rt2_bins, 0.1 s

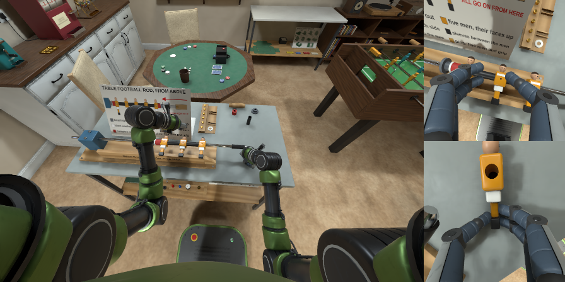R 499 -163 807, 27 -7 -96, -68 -72 -13, 8, tips 0 -12 145, 12 13 147, -12 13 147. L 553 209 986, 48 9 -87, 15 -99 -2, 34, tips 0 26 145, 12 -25 146, -12 -25 146. Base. Camera 105 5 1543, 57 4 -82, 6 -100 0

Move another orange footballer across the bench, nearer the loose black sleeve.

0 127 128 135 126 128 131 255 128 128 128 128 128 128 128 128 128 128 128 128 128 128 128 186 128 128 128 128 128 128 128 128 128 128 128 128
